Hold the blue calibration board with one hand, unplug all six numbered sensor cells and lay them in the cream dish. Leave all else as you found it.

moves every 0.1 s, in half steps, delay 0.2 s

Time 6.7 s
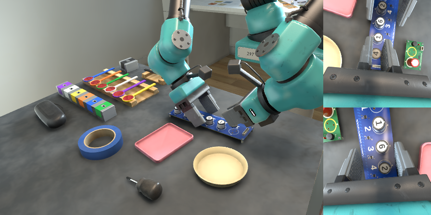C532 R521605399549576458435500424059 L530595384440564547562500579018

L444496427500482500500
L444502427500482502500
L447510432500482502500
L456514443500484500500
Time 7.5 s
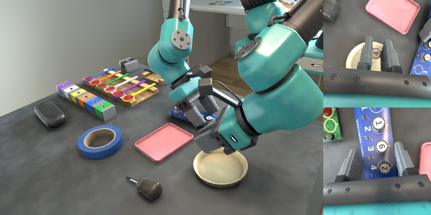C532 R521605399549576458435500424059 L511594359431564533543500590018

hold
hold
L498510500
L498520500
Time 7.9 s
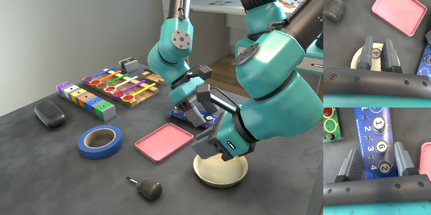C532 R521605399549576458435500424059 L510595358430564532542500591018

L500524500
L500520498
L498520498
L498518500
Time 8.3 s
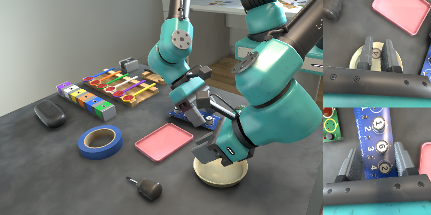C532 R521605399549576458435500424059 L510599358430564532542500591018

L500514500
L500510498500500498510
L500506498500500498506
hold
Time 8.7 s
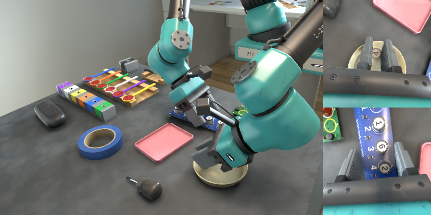C532 R521605399549576458435500424059 L510602358431564533542500591018

hold
L500498500
L500488500
L500476502
L503466510500502500500
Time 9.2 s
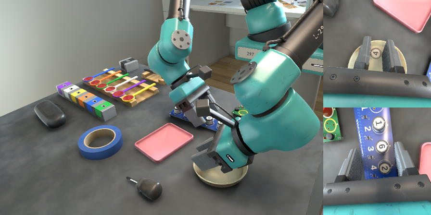C532 R521605399549576458435500424059 L510602358431564532542500591024

L510462521500508500503
L521468549500512500500
L532480574500516500507
L540490591500518500500
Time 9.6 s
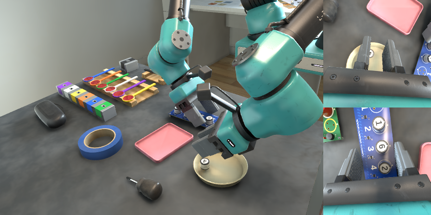C532 R521605399549576458435500424059 L512594363432564536546500589027

L544500594500518500500
L540508589500518500500
L535514579500516498500
L526524557500514498500
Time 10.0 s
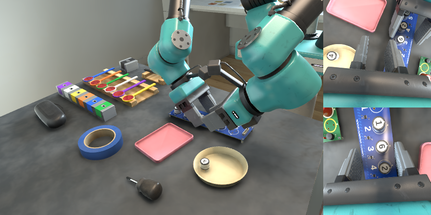C532 R521605399549576458435500424059 L521593383437564544558500582032

L516530534500512500503
L506532515
L502526504
L500520500
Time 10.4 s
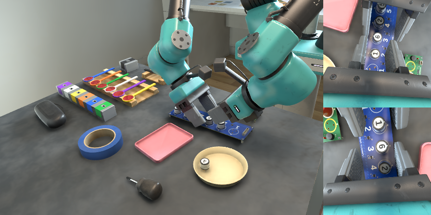C532 R521605399549576458435500424059 L525599392441564549564500577035

L500514498
hold
hold
hold
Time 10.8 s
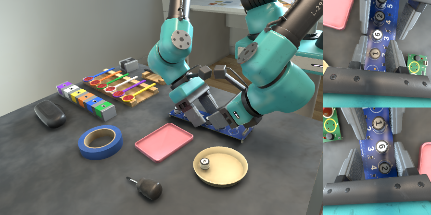C532 R521605399549576458435500424059 L525602392441564549564500577035

L500500500500500500475
hold
hold
hold
L500502500
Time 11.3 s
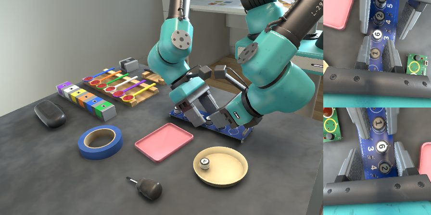C532 R521605399549576458435500424059 L525602392441564549564500577020

hold
L500498500
L500494500
L500484500
L500472500
L499466492500496500500
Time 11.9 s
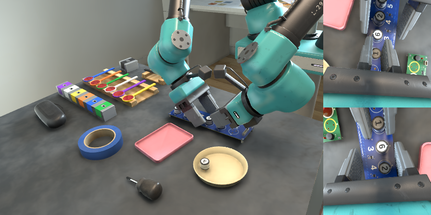C532 R521605399549576458435500424059 L525601392441564549564500577018

L499468478500490500500
L499470454500484500500
L500478428502480500500
L502488410502476500500
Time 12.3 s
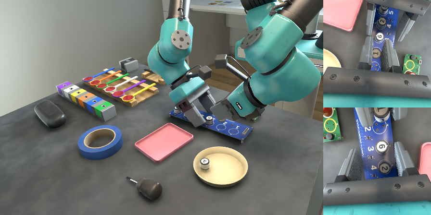C532 R521605399549576458435500424059 L525593387438565544558500581018

L501496403500474500500
L500504409498476500500
L501512420500478500500
L501516438500482500500
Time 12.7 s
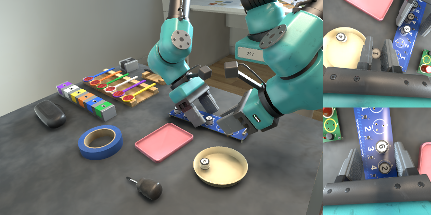C532 R521605399549576458435500424059 L526592367431564533543500590018

L499516456500488500500
L499512474498492500500
hold
hold
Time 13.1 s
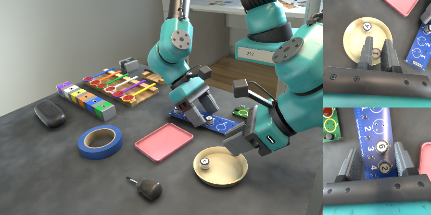C532 R521605399549576458435500424059 L526595356428565526534500594018

hold
R502510500500498500515 L500510500
R502502500 L500520498
R502500500 L498524498
R500494500 L498522500
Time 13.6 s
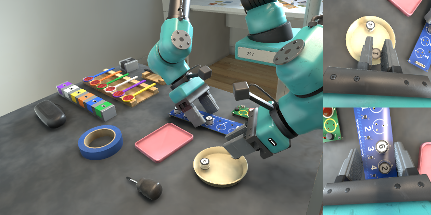C532 R521606399550576459436500423066 L526597356428565525533500594018

R500488500 L500520500
R500474500 L500516498
R498460502500502500500 L500512498
R494452503500506500494 L500510500500500500510
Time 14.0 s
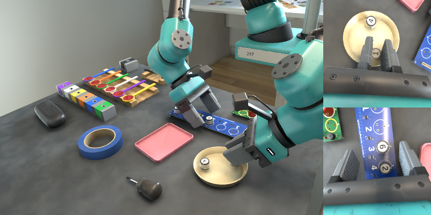C532 R521604399550576459436500423074 L526601356428565525533500594018

R481462512500510500500 L500504500500500500506
R465476520500516500474
R457486525500518500500 L500488500
R455492527500518500475 L502476502
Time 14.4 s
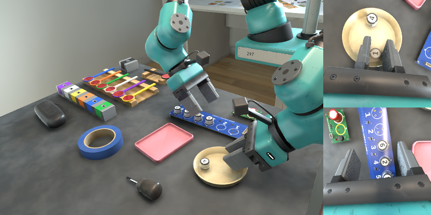C532 R518595401547576456432500427064 L526603356428565525533500594024

R455496527500518500500 L501466510500504500500
R457498527500516500500 L500462520500510500508
R463500522500514500500 L499466546500516500500
R474500515500510500500 L498478568500518500529
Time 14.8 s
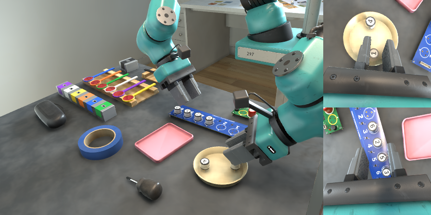C532 R508594406540576450422500437034 L526597357428565527535500594024

R487500509500506500500 L499488576500520500500
L499494582502520500537
L499496580502520500500
L499500580500520500500
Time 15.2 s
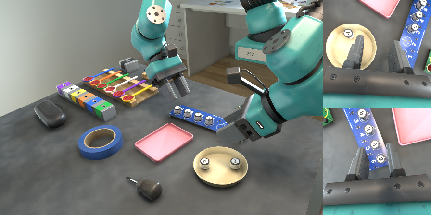C532 R503594410537576447418500443034 L525593372433564537548500588055

L500502572500518500500
L499502564500516500500
L501504548500512500500
L500504534500508500500
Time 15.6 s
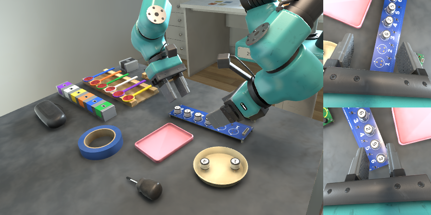C532 R503594409537576447418500443034 L525593389438564546560500580078

L500502516
L500502504500502498500
L500500500
hold
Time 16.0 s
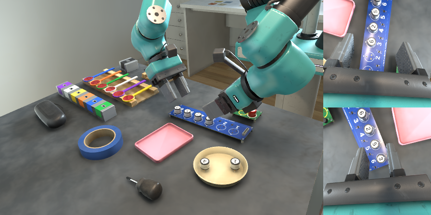C532 R503594409537576447418500443034 L525593395441564549564500577078

L500502500500500500497
R498508500 L500512500
R498518500 L500522500
R500524498 L500528500
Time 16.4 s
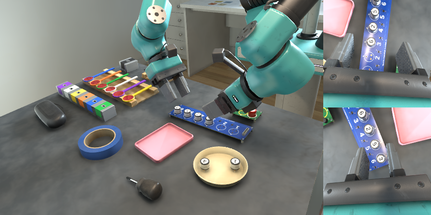C532 R503594409537576447418500443034 L525594395441565549564500577075

R500524498 L500528500
R498524500 L500528500
R498522502 L500526500
R500518500 L500522500
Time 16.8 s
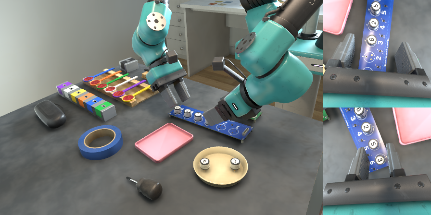C532 R503599409537576447418500443034 L525600395442565549564500577075

R500512500 L500520500
R500506500 L500514500
L500510500
hold
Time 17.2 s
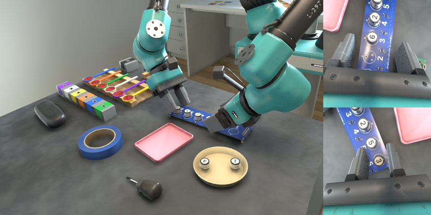C532 R503602409537576447418500443034 L525605395442565549564500577075

L500502500500502500500
L500500500500502500473
hold
hold
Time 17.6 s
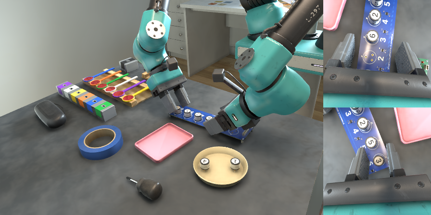C532 R503602409537576447418500443034 L525605395442565549565500576075

hold
hold
hold
hold
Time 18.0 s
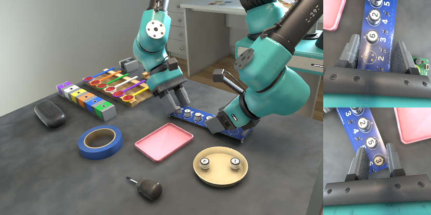C532 R503602409537576447418500443034 L525605395442565549565500576059

L500508500
L500516500
hold
L500518500
hold
hold
R500500500500500500475 L500518500500500500500
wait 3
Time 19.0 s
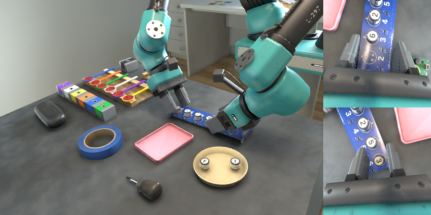C532 R503602409537576447418500443027 L525605395442564550565500576059

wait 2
R502498500
R502494500
R502484500
R500472500
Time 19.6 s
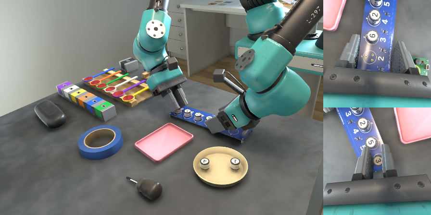C532 R503602409537576447418500443019 L525605395442564550565500576059

R501466490500498500500
R501468472500494500500
R506472448500490500500
R515480425500488500500
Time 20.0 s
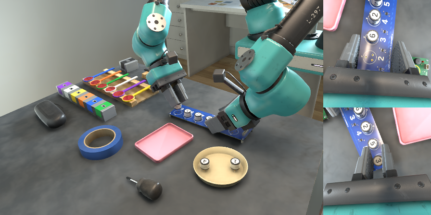C532 R503596408537576447419500442019 L525605395442564550565500576059

R522488412500488500500
R527492404498488500500
R529494405498488500500
R535494405500488500500
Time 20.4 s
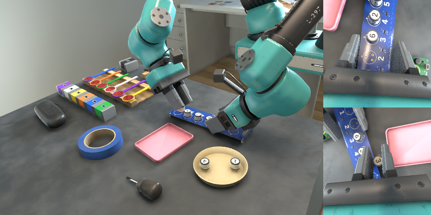C532 R507592391542577451425500434019 L525605395442564550565500576059

R539498408500490500500
R542502410500490500500
R547508421500492500500
R548516435498494500500
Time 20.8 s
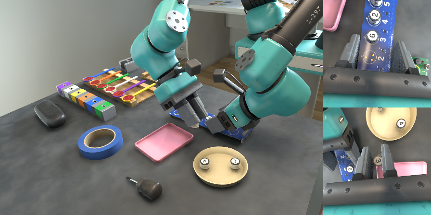C532 R515591371547577456431500428019 L525605395442564550565500576059

R540520452498494500500
R532518467
R520512480
hold
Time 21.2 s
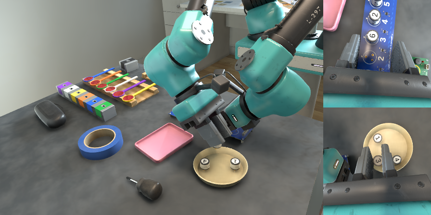C532 R524594358549577458435500424019 L525605395442564550565500576059

hold
hold
R500510500
R502520500
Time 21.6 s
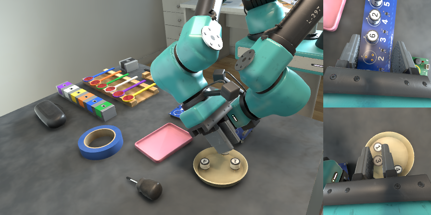C532 R526595356549576458435500424019 L525605395442564550565500576059

R502524500
R500522500
R500520498
R500518498
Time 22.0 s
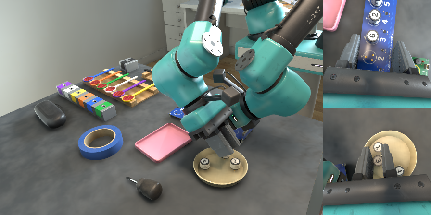C532 R527599356549576458435500424019 L525605395442564550565500576059

R500514500
R498510500500500500510
R500504500500500500506
R500502500
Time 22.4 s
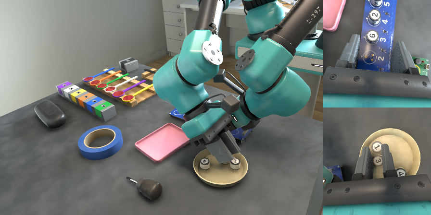C532 R527603356549576458435500424019 L525605395442564550565500576059

hold
hold
R500490500
R498476500
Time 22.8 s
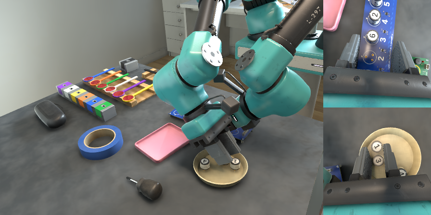C532 R526603356549576458435500424025 L525605395442564550565500576059

R487468505500502500500
R476470515500504500500
R464476536500508500500
R457484556498512498500
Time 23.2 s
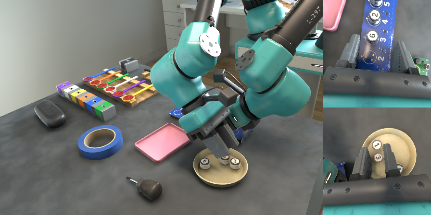C532 R524597358548576457433500425025 L525605395442564550565500576059

R456488567498514498500
R464492570500512498505
R469494575500512498500
R475498576500512500507
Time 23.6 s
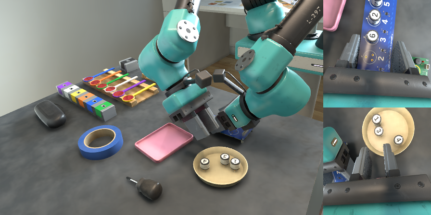C532 R515594372545575452427500432026 L525605395442564550565500576059

R479500578500512500500
R485504579502512500500
R489510581504510502500
R497516578504508502500
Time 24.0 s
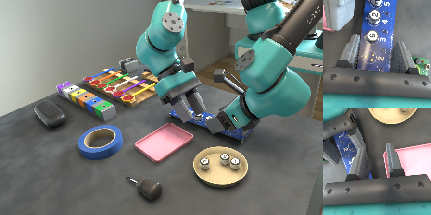C532 R510594389540575447420500440033 L525605395442564550565500576059

R497520562
R497524542
R497524522
R499524506
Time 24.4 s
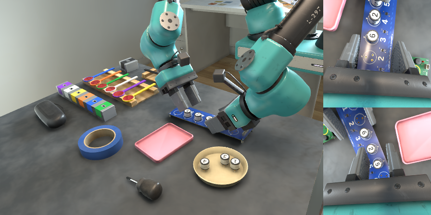C532 R510598403537576447418500443033 L525605395442564550565500576059

R500520498
R500514500
R500506500
hold
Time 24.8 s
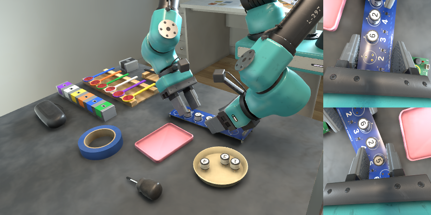C532 R510602404537576447418500443033 L525605395442564550565500576059

hold
R500500500500500500476
hold
hold
hold
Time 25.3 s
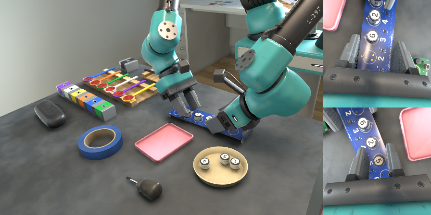C532 R510602404537576447418500443026 L525605395442564550565500576059

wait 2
R500500500
R500494500
R500488500
R500478500
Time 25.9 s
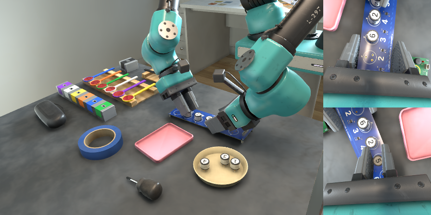C532 R509602404537576447418500443019 L525605395442564550565500576059

R500470496
R501470478
R503472456502498500500
R506474432502496500500
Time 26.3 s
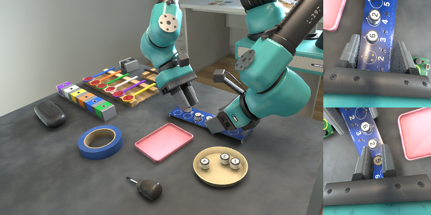C532 R510596402537576447418500443019 L525605395442564550565500576059

R506476414502492502500
R507482404502488502500
R511488401500488502500
R518492397498490500500
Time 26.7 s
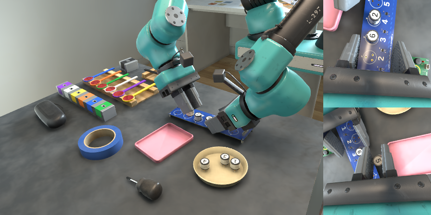C532 R511591384540578451422500437019 L525605395442564550565500576059

R524496394
R528504397
R534510399498504500500
R538518414
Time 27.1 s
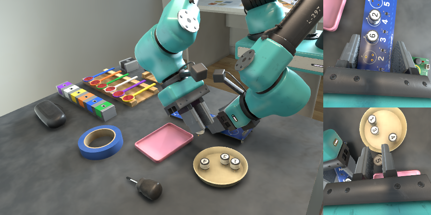C532 R516590362542578453425500434019 L525605395442564550565500576059

R536522434496504498500
R529522455
R522518470498502500500
R512510485
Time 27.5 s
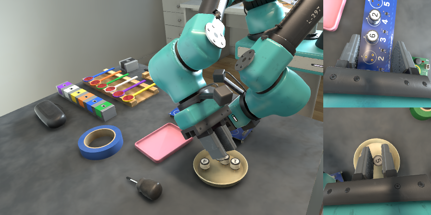C532 R524594347542577451424500436019 L525605395442564550565500576059

hold
hold
hold
R500510500
R500520500
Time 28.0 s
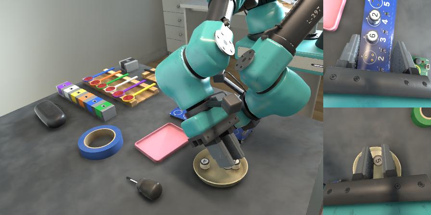C532 R525595345541577451423500436019 L525605395442564550565500576059

R500524500
R500522500
R500520498
R500516498
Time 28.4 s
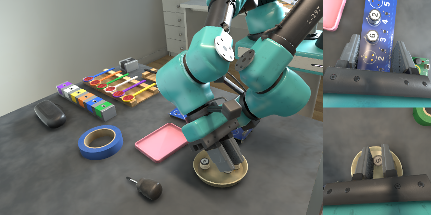C532 R525599345541577451423500436019 L525605395442564550565500576059

R498512500
R498510500500500500510
R500506500500500500506
hold
